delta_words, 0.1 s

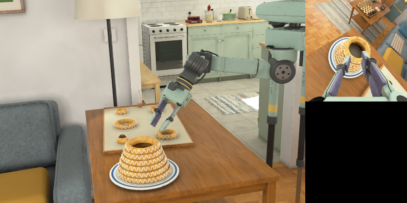R 1 440 1176, -57 75 -33, -77 -34 55, 30. Base. Camera 614, -1 29 96, 100 5 0

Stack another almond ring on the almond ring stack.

R left 8 down 1 away 58 tipnear 2 cw 6 tipright 1 open 40 B500500500
